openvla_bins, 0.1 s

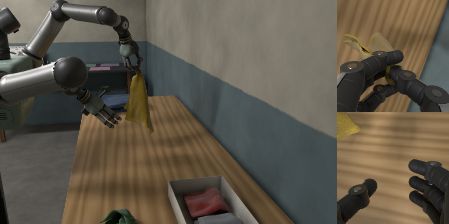R -242 30 1368, 62 57 54, 40 37 -84, 40, tips 0 -29 144, 23 28 147, 0 28 147, -23 28 147. L -160 -215 1543, 23 77 59, 83 -47 29, 0, tips 0 4 145, 23 3 144, 0 -13 148, -23 3 144. Base. Camera 674, 0 -96 -29

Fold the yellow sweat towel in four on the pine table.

125 126 136 126 128 126 81 128 128 128 128 128 128 128 128 128 128 128 128 129 127 128 125 120 121 0 128 128 128 128 128 128 128 128 128 128 128 128 128 128 128
